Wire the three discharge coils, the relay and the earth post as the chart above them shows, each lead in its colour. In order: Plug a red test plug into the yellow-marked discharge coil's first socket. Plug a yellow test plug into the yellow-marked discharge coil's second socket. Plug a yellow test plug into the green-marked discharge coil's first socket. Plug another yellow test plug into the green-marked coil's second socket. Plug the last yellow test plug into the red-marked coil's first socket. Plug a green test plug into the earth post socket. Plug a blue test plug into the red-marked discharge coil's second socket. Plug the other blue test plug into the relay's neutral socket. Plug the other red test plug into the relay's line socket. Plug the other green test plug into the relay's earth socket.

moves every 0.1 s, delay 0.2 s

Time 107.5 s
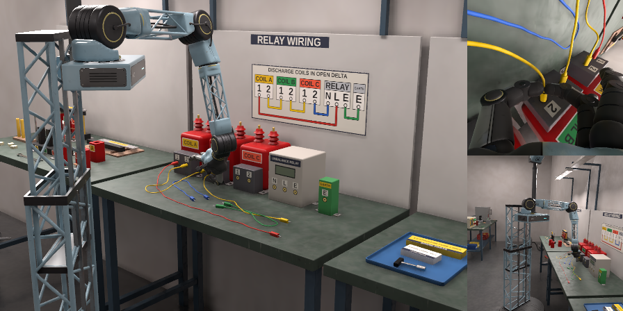C514 R473673872475568569447431549000t500486657i530605671m500508657r470603674e463513833

hold
hold
hold
hold
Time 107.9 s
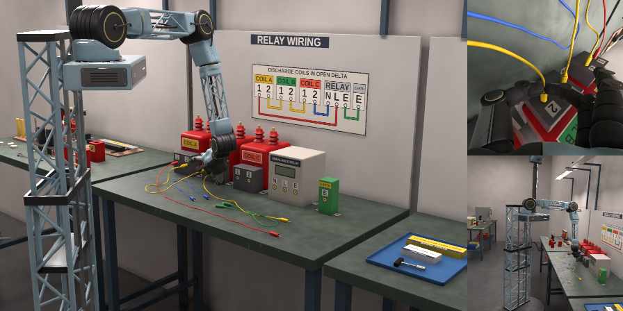C514 R473673872475568569447431549000t500486657i530598675m500508658r470602674e463513833

R501498500501500499500
R500498499
hold
hold
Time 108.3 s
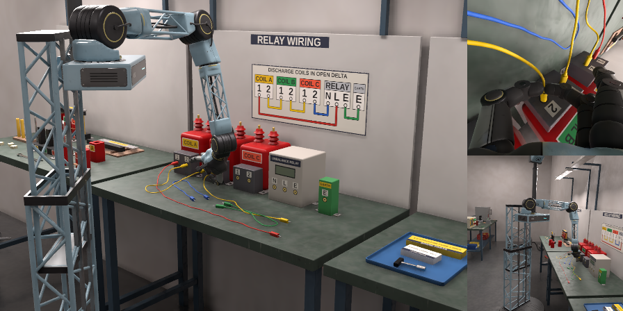C514 R473673872476567570447431548000t500486657i530598676m500508658r470602674e463513833

hold
hold
hold
R500498499
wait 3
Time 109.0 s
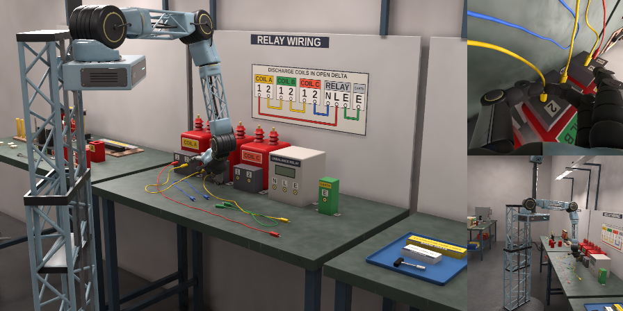C514 R473672872475567570447431548000t500486658i530598676m500508658r470602674e463513833

Rt500520487i500503498m500472480r500503498
R501498500t500509493i500512492m500487491r500513491
Rt500496499i500520487m500506500r500521485
Rt500491500i500519488m500513502r500518487
R501499499t500491500i500516488m500515502
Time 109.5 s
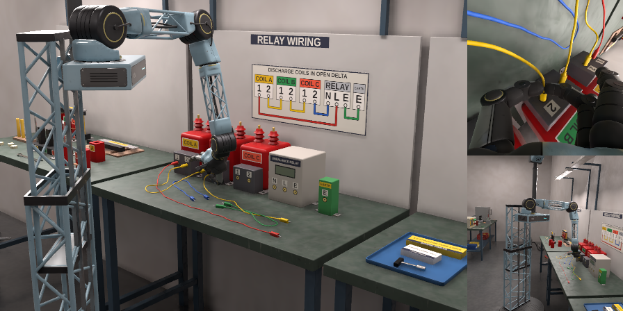C514 R473672872475567570447431548000t500485658i530605671m500508658r470605672e463513833

R501498498m500511502r500506495
R500495495t500497500m500504501r500506495
R500490491500501500500m500499500
R503484482500503499500
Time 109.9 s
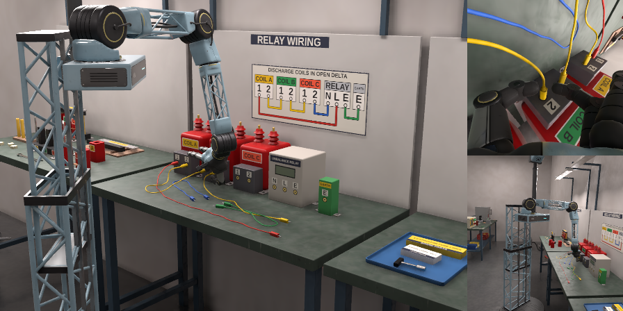C514 R473671871476567570446431548023t500476657i530624657m500523660r470623659e464512833

R507479473499506498500t500501501m500499500
R513476463497509497500e503472497
R518476457495513496500
R524481453493517495500
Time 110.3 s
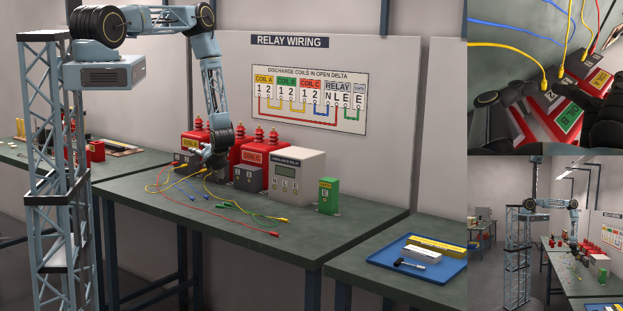C514 R476663861483569570449433554022t500476658i530625657m500521660r470624658e465503832

R528488449492519494500
R531493447491520494500e504486495
R532497447490521495500e502491497
R532499447490522496500e501495498
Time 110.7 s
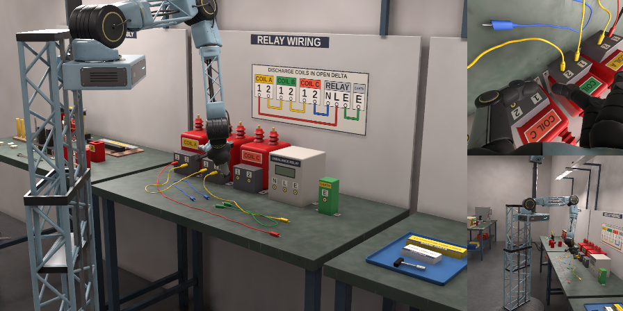C514 R488657840506577564460443572021t500477658i530625657m500521660r470624658e468494829

R532500447490522496500
R532501447489522497500
R532501447489522498500
R533501447488522499500
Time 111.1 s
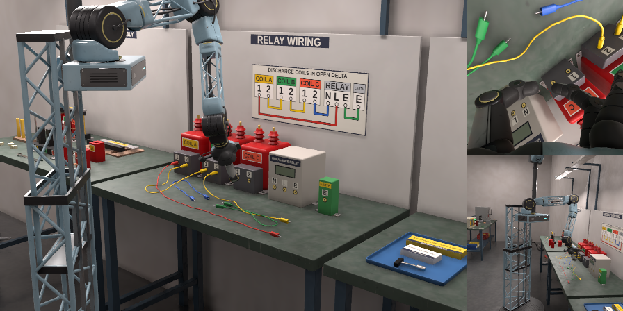C514 R501657818527584547482456588021t500477658i530625657m500521660r470624658e470492827

R534501447488522499500e505497495
R535501449488522500500e506497494
R536502450488522501500e510497491
R539504451488522502500e515496487
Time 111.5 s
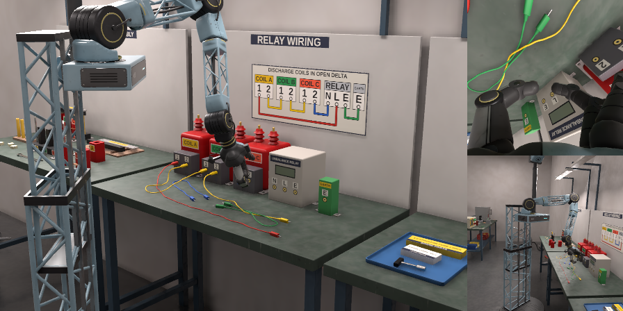C514 R515658796538589524510470595021t500477658i530625657m500521660r470624658e473490824

R540507453489522503500e519500483
R537512458490520504500
R533515464491517504500
R527517474493513503500
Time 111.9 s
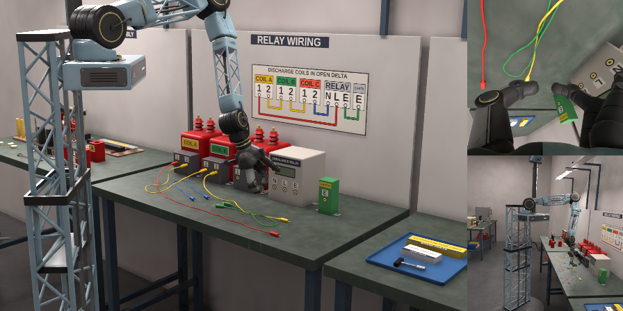C514 R530661776538593499539485591021t500477658i530625657m500521660r470624658e482489816

R519517483495510502500
R511514492
R505509498499502500500
R502505500
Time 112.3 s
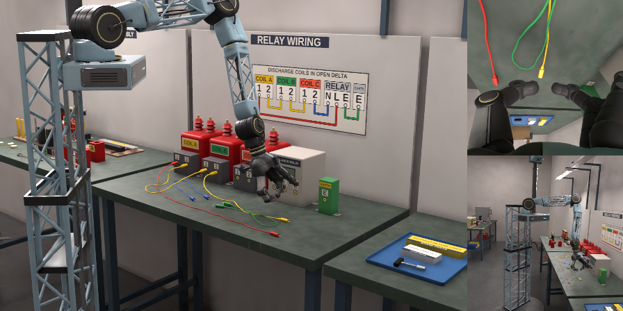C514 R538667768533593487552493585021t500477658i530625657m500521660r470624658e487493811

hold
hold
hold
hold
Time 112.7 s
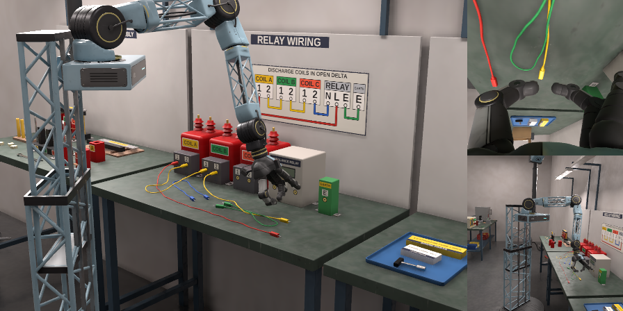C514 R539669768533593486553494585021t500477658i530625657m500521660r470624658e488496811

hold
R500500500
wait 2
R503505498500502500500
R506510496500505500500
R511518492500508500500
R514524489500510500500
R513527490500509500500
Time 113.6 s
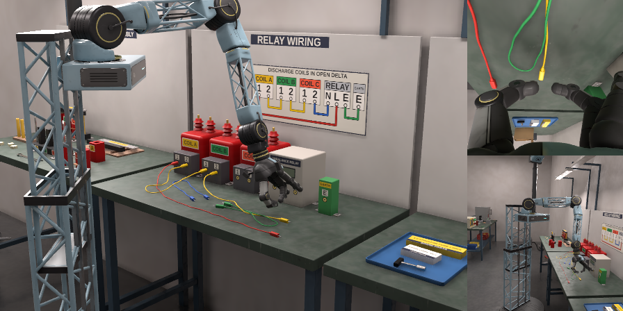C514 R541671767533593485556494582021t500477658i530625657m500521660r470624658e489498810

R509526492500506500500
R503520497
R499514501500501500500
R497509502
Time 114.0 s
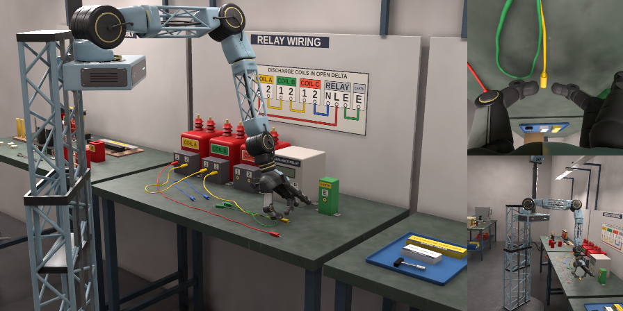C514 R545683763531593481565494576021t500477658i530625657m500521660r470624658e493510806

R497506502
R498504501
R499505501t500499500
hold
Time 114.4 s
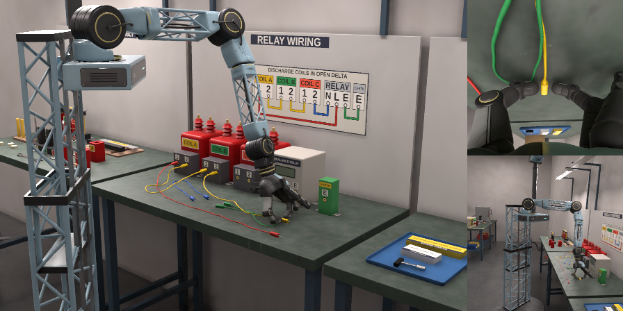C514 R544685764530593480566495575021t500477657i530625657m500521660r470624658e493512806

hold
Rt500498502
Rt500498503
Rt500499502m500498500
R499505501t500503502m500495500
hold
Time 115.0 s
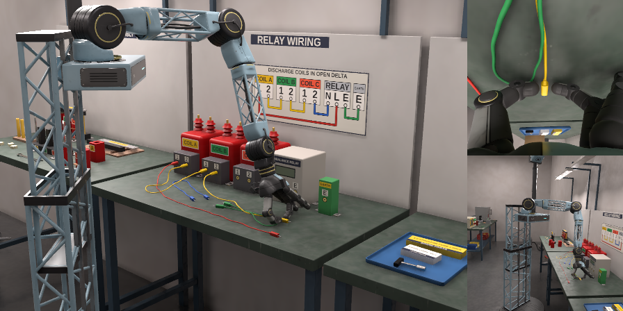C514 R544685764530593480565495575020t500478656i530625657m500521660r470624658e493513806

Rt500503502m500495500
Rt500502502m500495500
Rt500502502m500495500
R501506502m500495500
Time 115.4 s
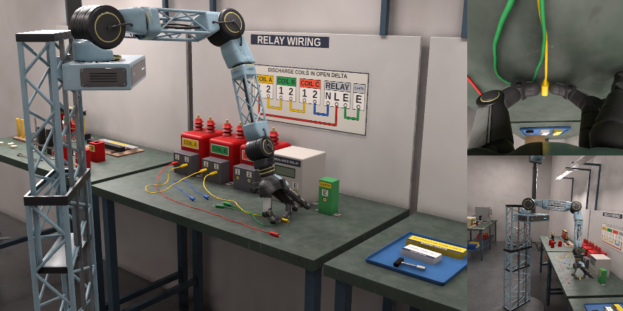C514 R544685764530593480566495575011t500481656i530625657m500515660r470624658e493513806

Rt500502500i500499501m500494497r500500499
Rt500511495i500494505m500481488r500498502
Rt500518490i500493506m500471478r500494505
Rt500520489i500493506m500468476r500493506
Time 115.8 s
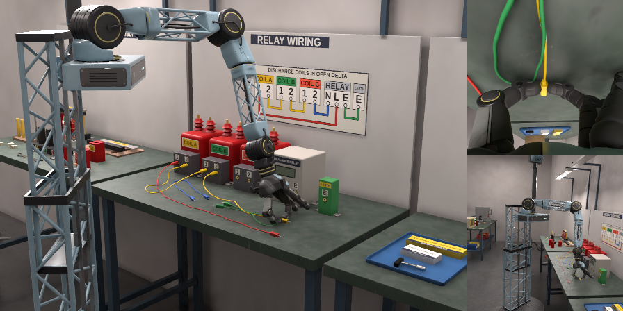C514 R544686764530593480566495575007t500482655i530625657m500512659r470621660e493513806

R500505501t500520489i500493506r500492506
Rt500521489i500492506m500467475r500494505
Rt500521488r500495503
Ri500492506m500467474r500496503
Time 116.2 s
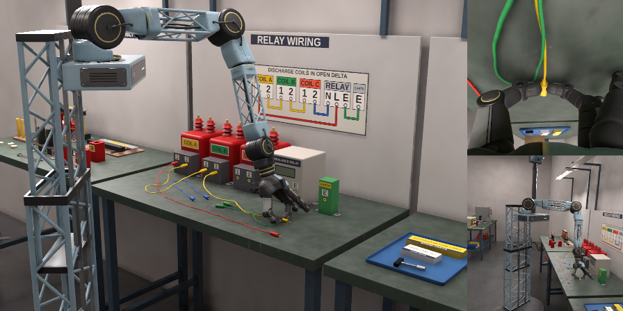C514 R544686764530593481565494575006t500482656i530622659m500512660r470613667e493513806

hold
hold
R500503501
R500499501
R499492501499499500500t500522487i500492506m500466473
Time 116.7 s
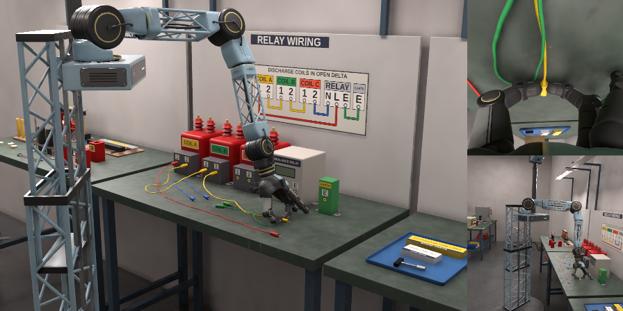C514 R544685764531593481566493575006t500482656i530621660m500512660r470608671e493512806

R497483502500498500500
R494472506501496499500i500492505
R490463511502493499500t500519488i500492505m500467475
R485457518503489498500t500517490i500492505m500471479r500498501
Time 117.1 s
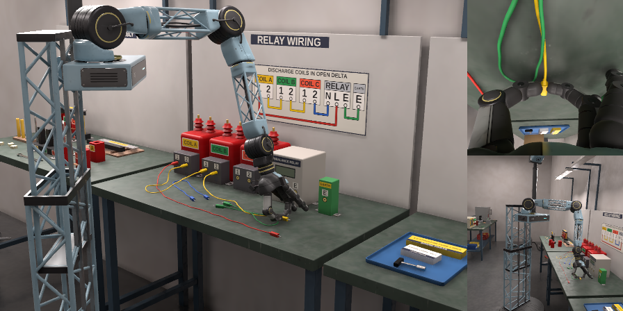C514 R544681765531593483564493576005t500484657i530613666m500512661r470608670e492506807

R481455524504485497500t500515491i500492505m500473481r500499501
R476460530505482497500t500518489i500492505m500470478
R473468535505479497500t500520488i500491504m500467475r500499500
R470480540506476497500t500522486i500492504m500465472r500499500
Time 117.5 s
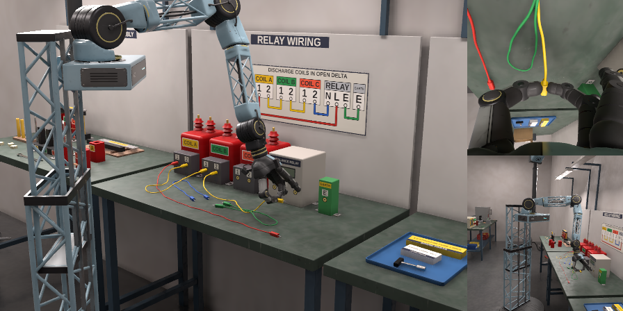C514 R537663773537593493549487586005t500483657i530604672m500512661r470606671e485489813

R468488543508474498500r500499501
R466495544509473499500r500496502
R467499544509473499500m500464471r500497502e489504512
R466501545509473500500r500502499e490508511
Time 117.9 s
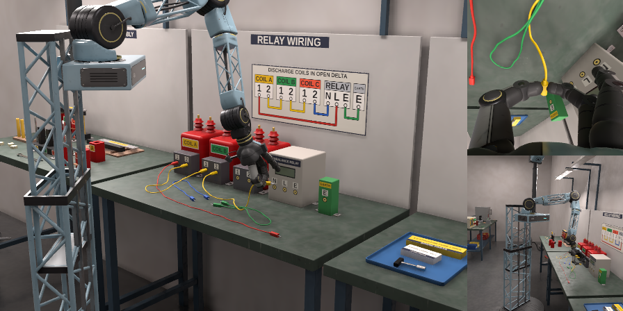C514 R525655790539591515518477596005t500484657i530595676m500512661r470606671e478484819

R465501545509473501500
R466501544509473502500
R467502543509473502500
R467505544509473503500
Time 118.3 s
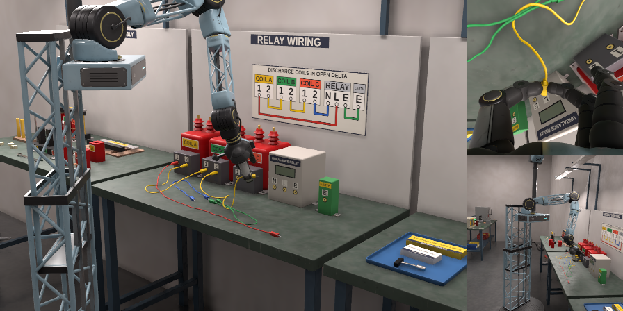C514 R513655807531588536486467593005t500484657i530594676m500512661r470604673e474486823

R467509545509473504500e500515503
R470515543508474505500e500521504
R474521540506476505500e499526505
R483525536505481504500
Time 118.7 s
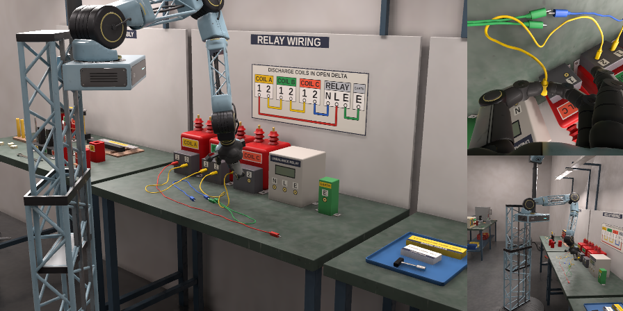C514 R499656825511584554454456577005t500484657i530594676m500512661r470606672e473490824

R491526532504486504500
R501522525503491503500
R506517518
R508511511500499500500
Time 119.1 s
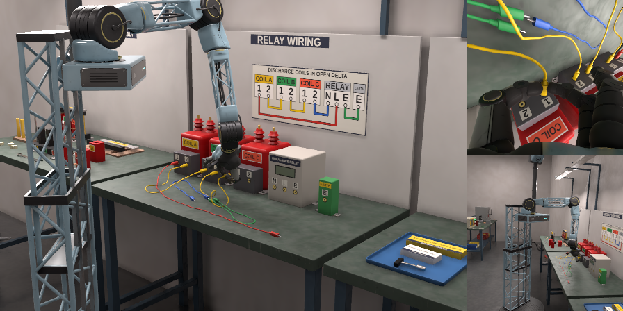C514 R490666840490580560438448559005t500484657i530594676m500512661r470606672e473500826

R505507507
R503503503t500519488i500498501m500468476r500501499
Rt500516490i500494502m500472480r500498501
Rt500512493i500493503m500477485r500498501
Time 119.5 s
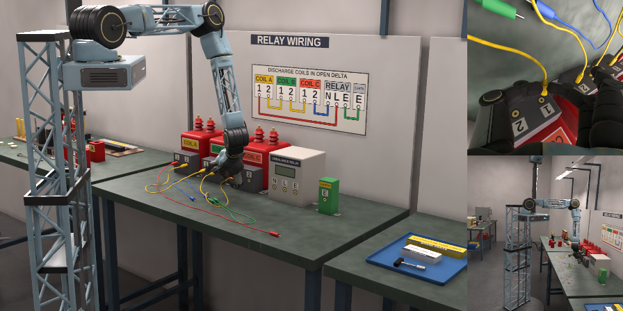C514 R493671846487579560436447556005t500484657i530594677m500512661r470606672e474506826

Rt500510494i500497501m500481488r500502499
Ri500501499r500505497
R500500500i500504498r500506496
hold
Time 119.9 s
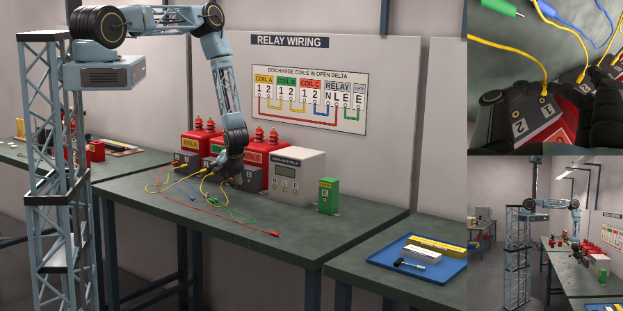C514 R493671846487579560436447556005t500484658i530588679m500512661r470600675e474506826

hold
R504499502i500503499r500505497
R509498504500499500500
R510498505
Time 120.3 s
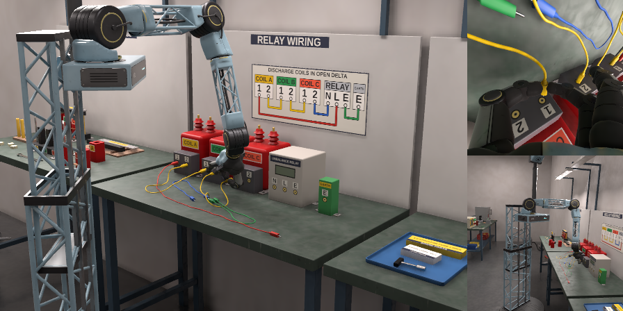C514 R493671847487579560436447556005t500484658i530592677m500512661r470602674e474506826

R507499505499500501500
R504501506
R504501506500500500500
R503502505
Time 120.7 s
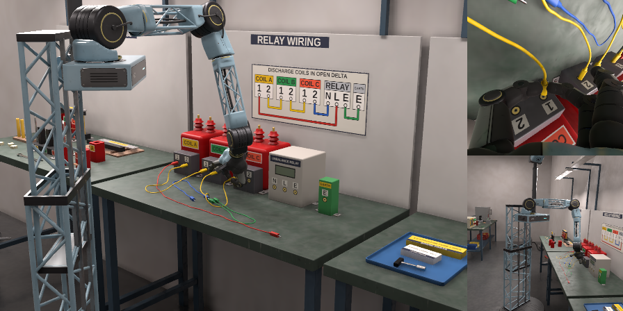C514 R496671849486579559437447556005t500483658i530594676m500512661r470607671e474506825

R503502504
R502501504
R502500504
R502500504t500512493m500478485r500501499
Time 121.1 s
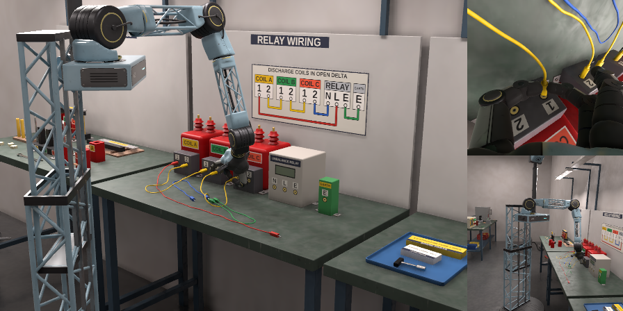C514 R497672851486579559436447556005t500483658i530594676m500512661r470607671e474506825

Rt500515491m500474482
Rt500517490m500472480
Rt500519488m500469476
R501499502t500522485m500465471
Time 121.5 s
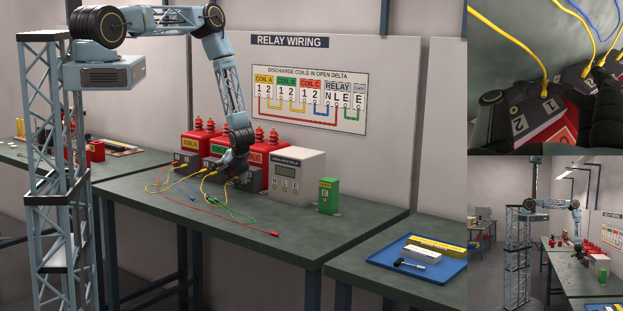C514 R498672851486579559436447556005t500483657i530594676m500512661r470604673e474507825

R502499503
R504499505
hold
hold
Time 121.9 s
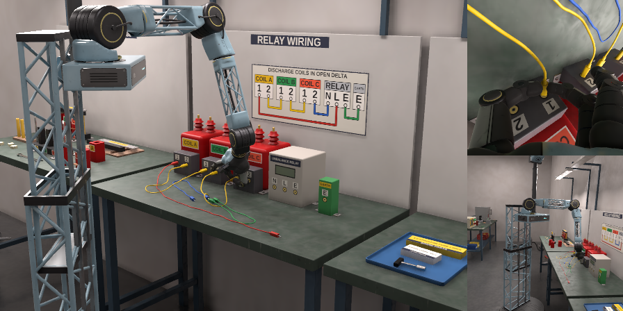C514 R498672852486579559436447556005t500484657i530594676m500512661r470603673e475507825

hold
R503499503t500512494m500480488r500502499
R503498503t500499500m500499500r500501500
Rm500500501
Rt500499500m500501500
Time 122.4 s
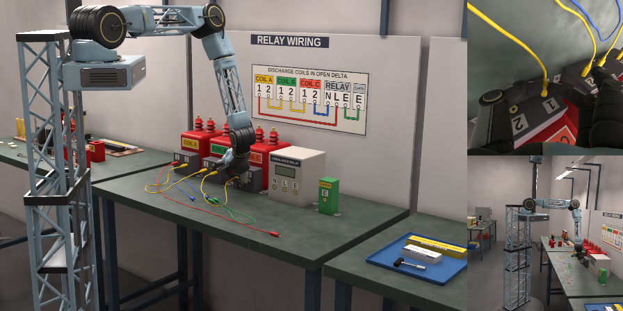C514 R499672852486579559436447556006t500483658i530594676m500512661r470604673e475507825

R499500499t500499500r500499501
R496500496t500499500i500502499m500501499r500501499
R492501493500501500500t500495500i500504498m500505499r500502499
R491502492t500495500m500506499
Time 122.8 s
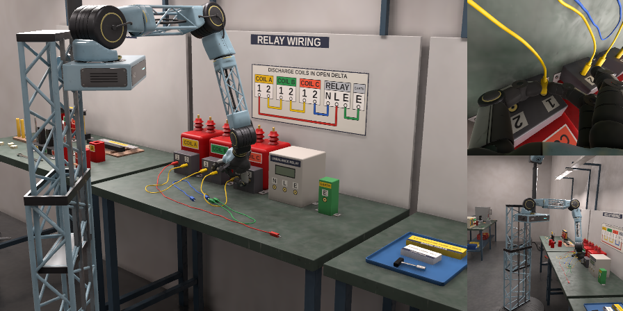C514 R499671852486579560436447556009t500482658i530594676m500514662r470603673e475506825

R491503493500501500500m500504500r500502499
R493503496500501500500t500499500i500513493r500509493
R496502498t500502500i500517490m500500499r500512491
Ri500516490m500499499r500509493
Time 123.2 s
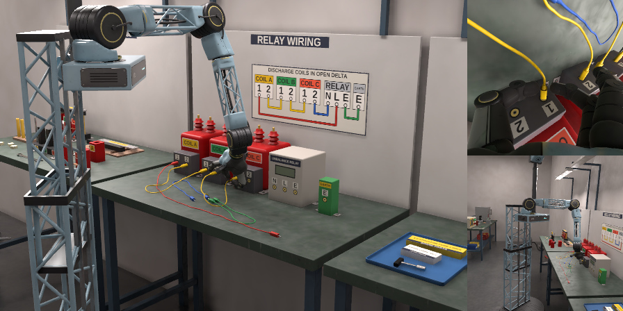C514 R495672849487579560437447557018t500477657i530601673m500519661r470608671e474507825

Ri500514490r500515488
Ri500510492
Rt500501500i500508493m500498500
R500499501t500504500i500505496m500495500
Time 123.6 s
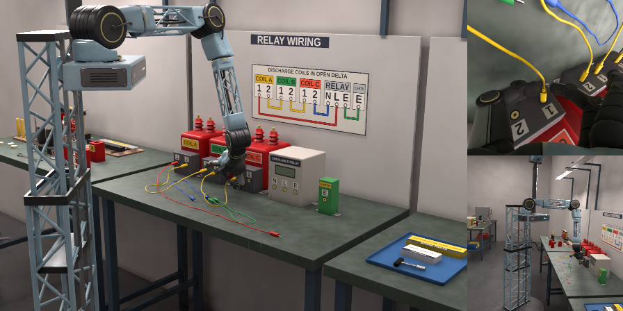C514 R495673849487579560437447557016t500479658i530618662m500518660r470617663e474507825

Rt500505500m500495500
Rm500495500
R500500500t500504500m500495500
Rt500504500m500495500
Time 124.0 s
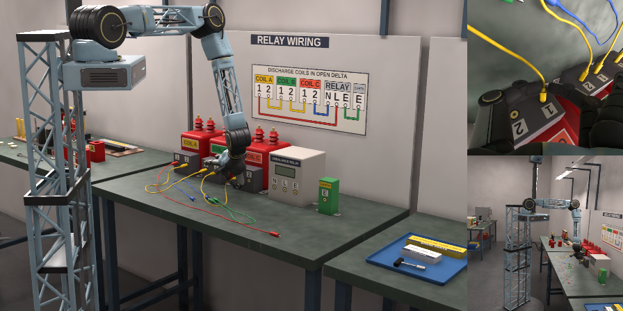C514 R495672849487579560437447557007t500483658i530625657m500513660r470624657e474507825

Rt500504500m500495500
R502500502t500503498i500499501m500494496
R503500504t500512492i500494505m500480487r500497503
R505499505t500520486i500493506m500469476r500493506
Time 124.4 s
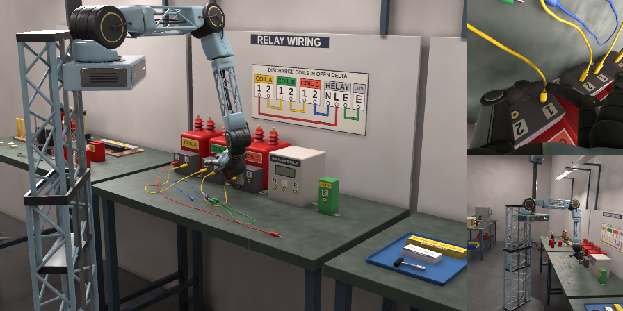C514 R495673849487579560437447557002t500485659i530625657m500510661r470624657e474507825

R506499506t500522484i500492506m500467473r500491508
R507498508t500522485i500492506m500469475r500492506
R507498508i500492506m500469475r500491506
R507498508i500492505r500494504
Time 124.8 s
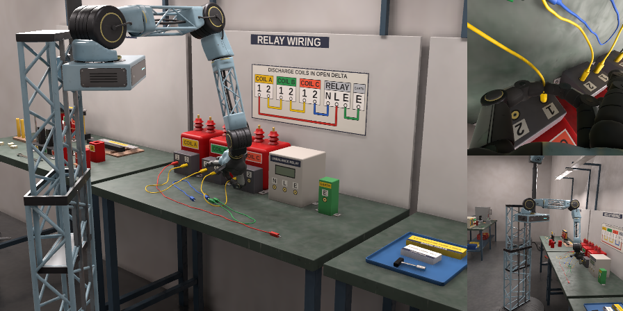C514 R496673850487579559438447557000t500486657i530616664m500507659r470615665e474507825

R508498509501500499500i500492505
R509498511i500492505r500502499
R511498512i500492505
R500500501500500500500i500492505
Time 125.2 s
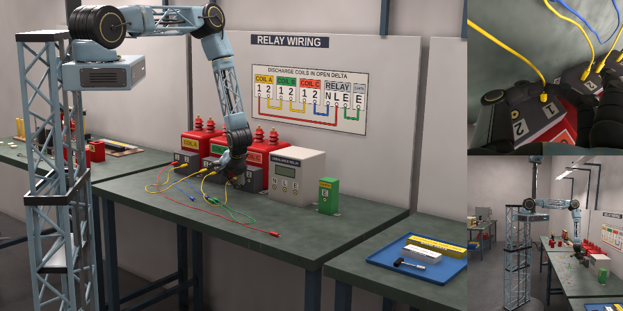C514 R496673850487580559438447557000t500486657i530606671m500508658r470604673e475507825

R500499501
hold
hold
hold
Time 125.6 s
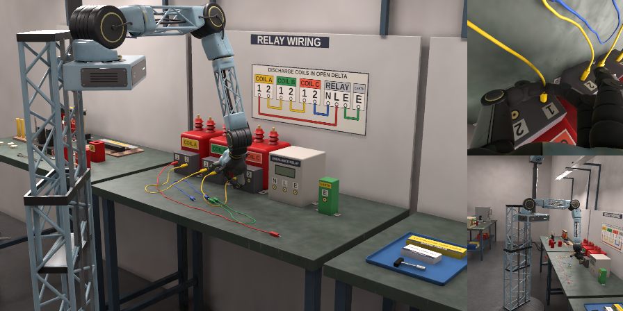C514 R496673850487580559438447558000t500486657i530598675m500507659r470607671e475506825

hold
R500499500501500499500
R499499499
hold
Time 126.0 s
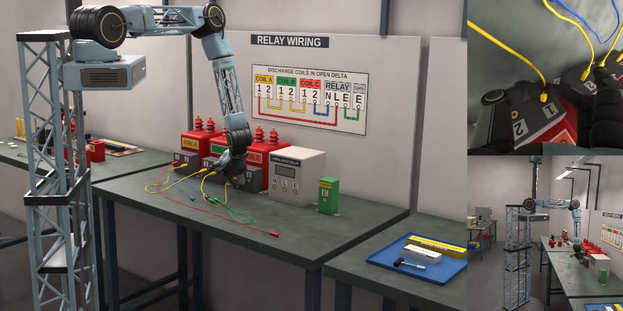C514 R496673850487580559438447557000t500486657i530598676m500507659r470607671e475507825

Rt500519487i500499500m500472479r500499500
Rt500516490i500496502m500476484r500497502
Rt500513493i500495502m500481488r500497502
Rt500511494m500484490r500501499
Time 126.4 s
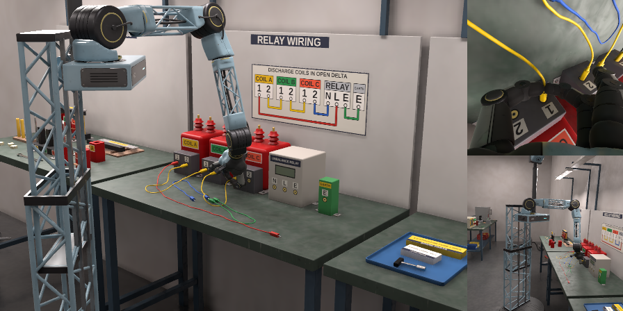C514 R496673850487579560437447557000t500486657i530596676m500507659r470604673e475507825

R499500499t500513492i500499500m500480487r500503498
Rt500514491m500479486r500504497
R500500500t500509494i500509495m500487491r500510493
Rt500498498i500521488m500502497r500518487
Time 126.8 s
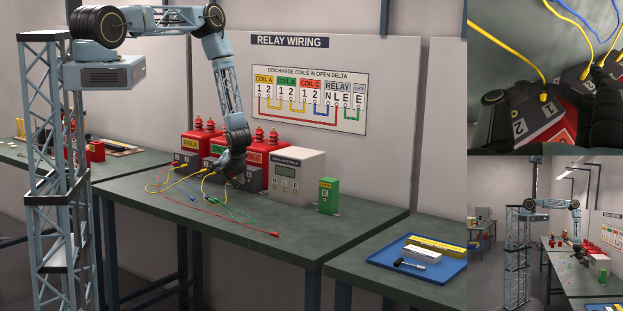C514 R496672850487579560437447557000t500486658i530593677m500508659r470602674e475506825

Rt500491501i500520488m500512500r500517488
Rt500490501i500516489m500514501
R501499500t500491501i500514490m500512502r500506495
R501497499t500496500m500505501r500505496
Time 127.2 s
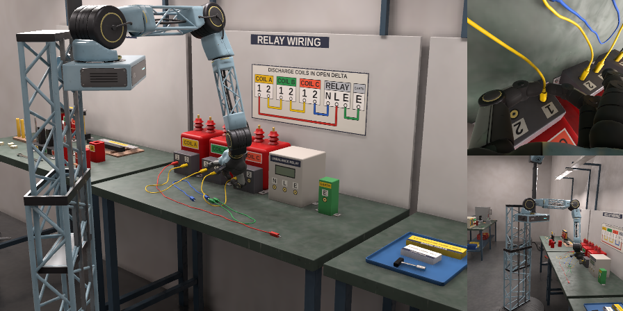C514 R496673850487579560437447557014t500480658i530614665m500517659r470617664e475507825

R500493496t500499500i500506495m500501500r500506494
R499489491500499500500i500502498
R499483484499496499500
R501478476498492498500
